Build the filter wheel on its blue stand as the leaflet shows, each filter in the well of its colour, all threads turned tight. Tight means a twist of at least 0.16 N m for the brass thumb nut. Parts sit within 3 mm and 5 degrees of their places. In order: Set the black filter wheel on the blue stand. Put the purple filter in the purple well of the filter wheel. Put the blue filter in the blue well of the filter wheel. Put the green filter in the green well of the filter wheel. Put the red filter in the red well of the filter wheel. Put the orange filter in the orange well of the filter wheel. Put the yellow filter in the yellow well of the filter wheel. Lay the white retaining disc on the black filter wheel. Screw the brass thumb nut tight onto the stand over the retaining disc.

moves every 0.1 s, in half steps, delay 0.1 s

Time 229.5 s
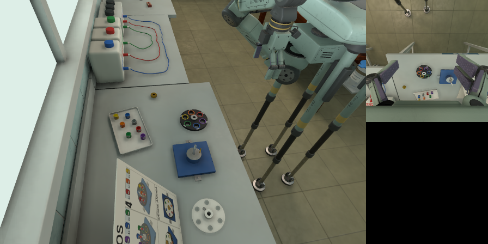C548 R579610420500600500519500402120e563593497

hold
B505501500
B517502500
B532505500
B545507501
B553508501
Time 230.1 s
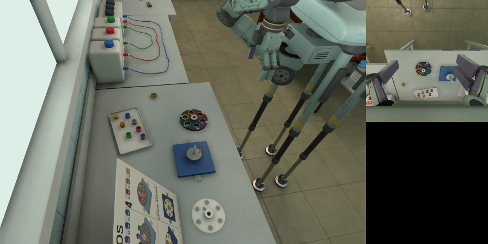C548 R568610415500600500519500402120e551593492

B553508501
B549507500
B539505500
B524503500
hold
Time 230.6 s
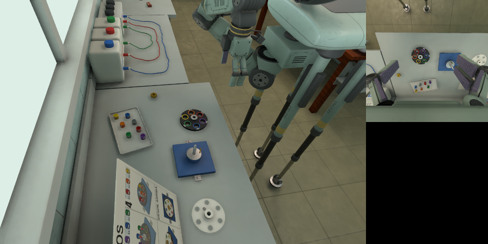C548 R546610408500600500519500402120e531593485

hold
hold
hold
hold
hold
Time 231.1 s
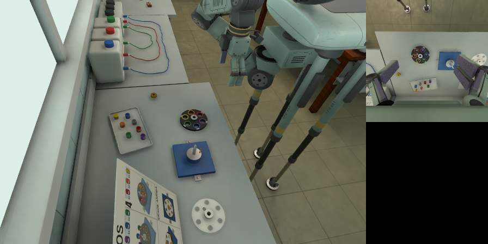C548 R546610408500600500519500402120e529593485

R496512501500496500460
R489528503500492500460
R479552507500488500460
R472572508500482500460
R466586511500478500460e483554531
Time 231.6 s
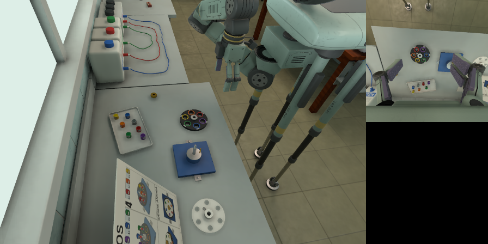C548 R542619409500600500526500403103e526598486

R463590511500476500460e498538544
R463592511500474500460e508528548
R463590511500474500462e504532538
R462592512500476500500e507530541
R463588511499476501500e504534535
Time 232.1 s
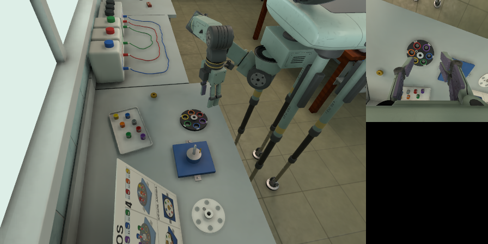C548 R531646412500600500550500413052e525611498

R467582510499478501500e496546524
R472572508500480500500e500532520
R477556508500486500500e510506518
R484542507499490501500e508504517
R487528504499492501500
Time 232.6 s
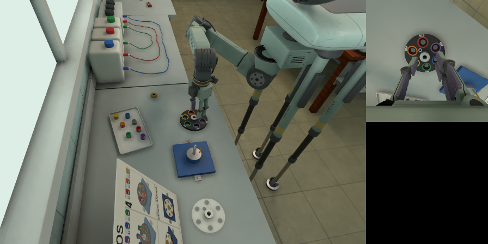C548 R524664414500600500563500423042e525618503

R493516501500494500500
R497508500
hold
hold
hold
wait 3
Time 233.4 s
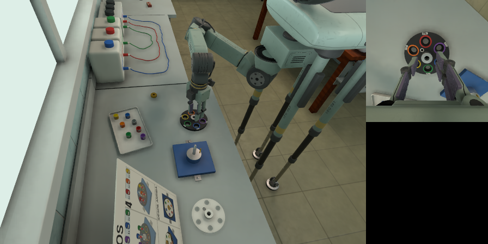C548 R523667414500600500565500424042e525619504

R497506500
R497512500
R499520499
R500522500
R500518500
R500512500
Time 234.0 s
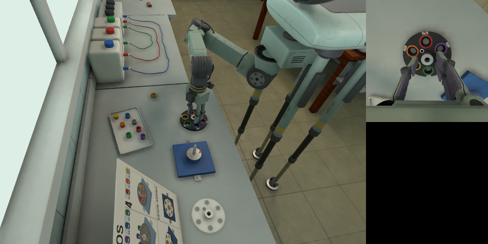C548 R523670414500600500566500424042e525621504

hold
hold
hold
R500500500500500500480
hold
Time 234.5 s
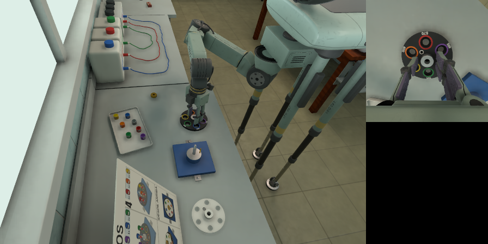C548 R523672414500600500565500424042e524622504

hold
hold
hold
hold
R500492500
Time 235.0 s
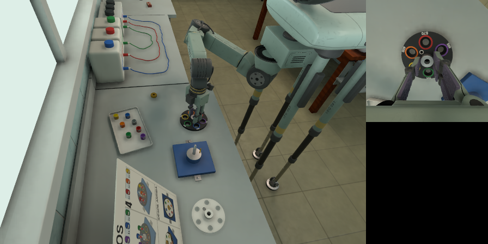C548 R523672414500600500565500424029e524622504

R499476499500502500490
R499454484500510500500
R497428460500526500500
R498418432500542500500
R498422412500556500500
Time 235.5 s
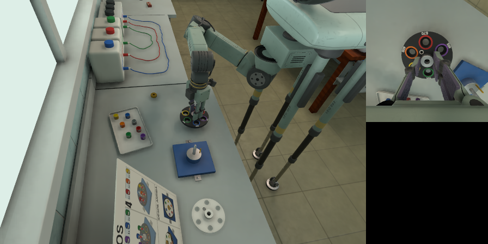C548 R522658406501600500550500414029e523612495

R498434398500564500500e482448397
R497442391499568501500e477474388
R495454390499572501500e481482387
R495462387499574501500e490484384
R497480397499566501500e492496395
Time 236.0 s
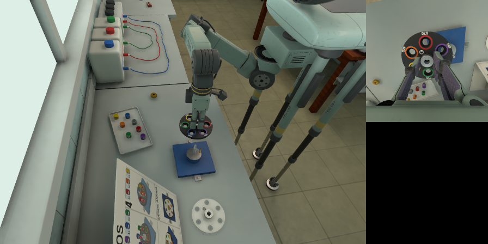C548 R521643377501600500487500401029e519602465

R498502415499554501500e498500415
R499518445499536501500
R499522476499516501500
R497518497499504501500
hold
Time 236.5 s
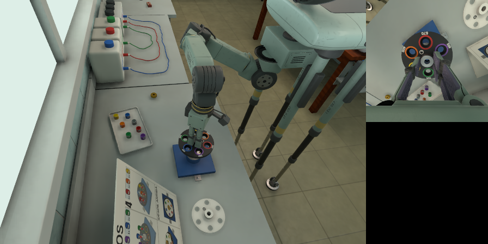C548 R521647364500600500459500409029e518603452

hold
hold
R500500500
hold
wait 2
R500504500
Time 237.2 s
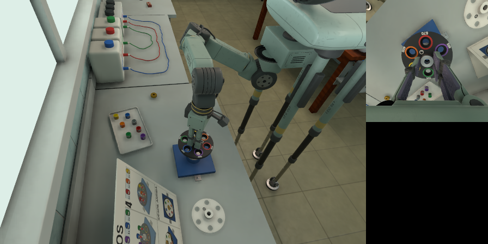C548 R521647364500600500460500409029e518603452

R500512500
R500524500
R500534500
R500538500
R500540503
